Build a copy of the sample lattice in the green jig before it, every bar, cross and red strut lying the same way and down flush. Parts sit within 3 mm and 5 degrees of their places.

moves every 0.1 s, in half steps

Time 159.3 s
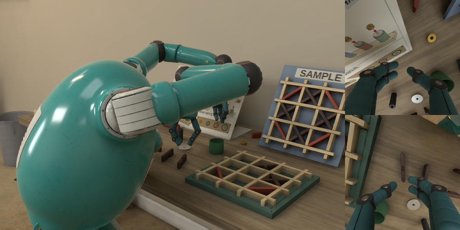C515 R510611560500600500404500530023t500480646i512519647m488520647e550542498 L551607621500600500526500403018t500518645i512483647m488483647e482540650

R496552498502500501500t500501500i500499500m500499500
R498546499t500505499i500496499m500496499
R498538499t500504500i500496500m500496500
R497528501t500505500i500494500m500494500
R500520500t500504500i500495500m500495500
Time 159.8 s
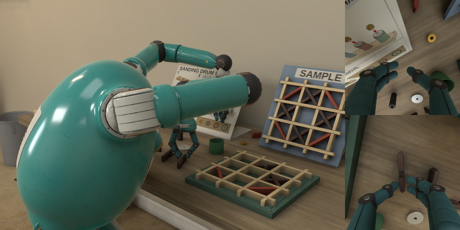C515 R509622560499600501404499530015t500484645i512516647m488516647e550549499 L551607621500600500526500403018t500518645i512483647m488483647e482540650

Rt500505500i500494500m500494500
R500502500t500505500i500494500m500494500
Rt500501500i500499500m500499500
Rt500510495i500492496m500492496
Rt500520489i500485492m500485492
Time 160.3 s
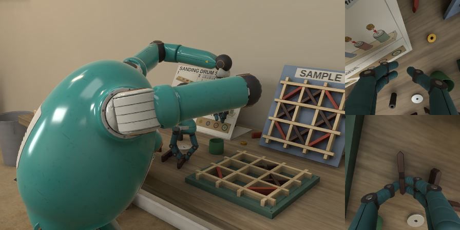C515 R509623560499600501404499530007t500487645i512512647m488512647e550550499 L551607621500600500526500403018t500518645i512483647m488483647e482540650

Rt500526485i500480490m500480490
hold
Rt500524487
hold
Ri500480490
R500494500
R500472500e498476499
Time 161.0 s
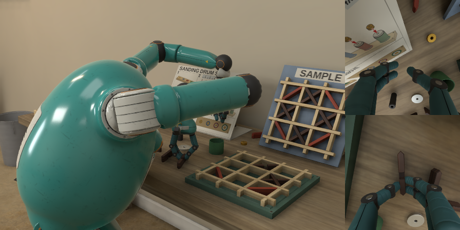C515 R509623560499600501404499530006t500488645i512511646m488511646e550550499 L551607621500600500526500403018t500518645i512483647m488483647e482540650

R501444498 L503500497t500503500i500497500m500498500
R504426491500504500500 L524496484
R506424479498510499500 L550492468
R512442466498520499500 L574490457
R514466456498530499500 L586490453
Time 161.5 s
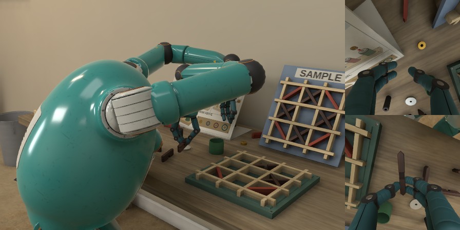C515 R511606555500600500407500537006t500488645i512511646m488511646e551539493 L561605615500600500526500403023t500521645i512481647m488481647e493542646

R516484450500534500500 L595494463
R519492449500534500500e513482451 L595500485
R518496451500534500500 L580512526
R514496456498532499500 L562522564
R507498473498518499500 L552524569
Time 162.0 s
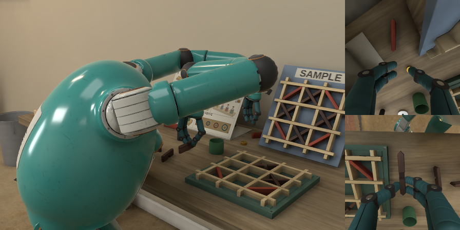C515 R515603542501600500424500565006t500488645i512511646m488511646e555534480 L584607617500600500526500403023t500521645i512481647m488481647e511547635

R501500492500506500500 L545518553
L527510528
hold
R500500500
L499500502500500500500
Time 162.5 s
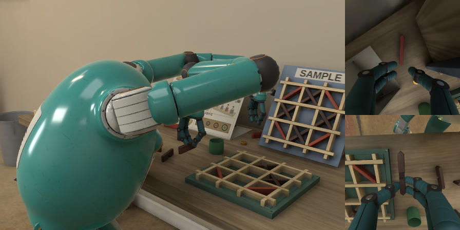C515 R515603541501600500425500567006t500488645i512511646m488511646e555534479 L590609624500600500526500403023t500521645i512481647m488481647e515549631

hold
hold
L503534503
L503564508t500497500i500502500m500502500
L502564505t500495499i500504499m500504499
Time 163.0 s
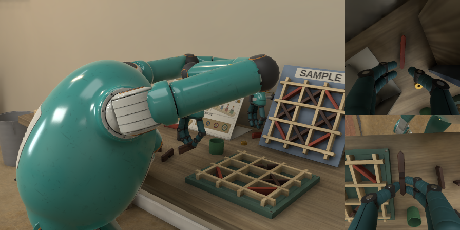C515 R516603541501600500425500567006t500488645i512511646m488511646e555534479 L591616625500600500526500403022t500520645i512481647m488481647e516553630

L501544503t500497500i500503500m500503500
L500528500t500496500i500505500m500505500
L500518500t500496500
L501510498t500496500i500505500m500505500
Lt500496500i500505500m500505500
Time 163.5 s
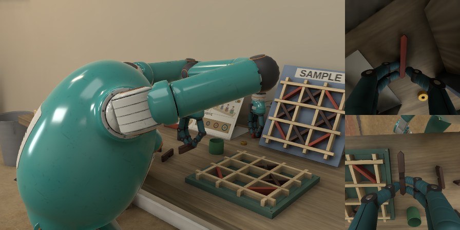C515 R516603541501600500425500567006t500488645i512511646m488511646e555534479 L591624625500600500526500403011t500514645i512486647m488487647e517557630

L500500500t500501500i500505500m500505500
Lt500495498i500504498m500504498
Lt500484493i500511495m500511495
L500500500500502500500t500475486i500517491m500517491
L500500500t500475486i500518491m500518491e501490498
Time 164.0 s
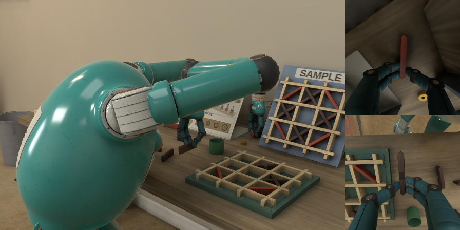C515 R516603541501600500425500567006t500488645i512511646m488511646e555534479 L591624625500600500525500403006t500512644i512489646m488489646e517557630

Li500519491m500519491e501492498
hold
hold
hold
hold
R520500482500512500500 L500472500
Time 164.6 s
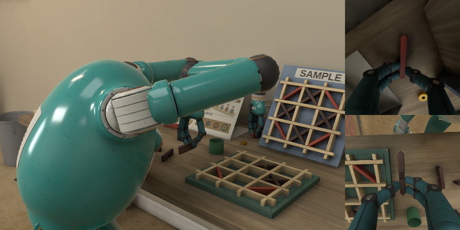C515 R516603541501600500425500567006t500488645i512511646m488511646e555534479 L591624625500600500525500403006t500512644i512489646m488489646e517556630

R542502465500524500500 L498444499
R554502453500530500500 L493424491500496500500
R557502450500534500500 L484420481500492500500
R560502449502536501500 L466440462500484500500
R560502449501534503500 L448470442500474500500
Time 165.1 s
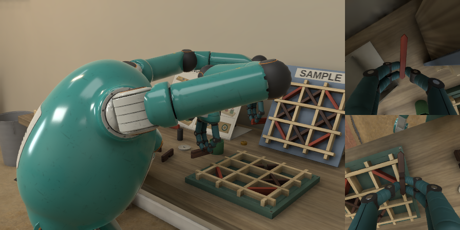C515 R530604529500600501447499585006t500488645i512511646m488511646e558535460 L587606620501600500531500405006t500512644i512489646m488489646e513547633

R560502449501534503500 L442488426500470500500
R562502450504536502500 L446496420499468502500
R560506449504536502500 L459500414499468502500
R560508449501534503500e488504435 L473500407499470502500
R560512449499534502500e487504443 L489496405497470501500e528488473
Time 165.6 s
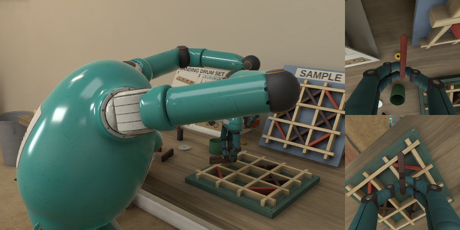C515 R547605515498600504478496598006t500488645i512511646m488511646e556537440 L574605598500600501557500418006t500512644i512489646m488489646e510544636

R556518452500534500500e486506449 L499494407498470499500e536492465
R546530462500524500500 L504494417500474500500e537498463
R532538474500512500500 L505498435499478502500e531500467
R519526486 L504498465
L502498490498496499500
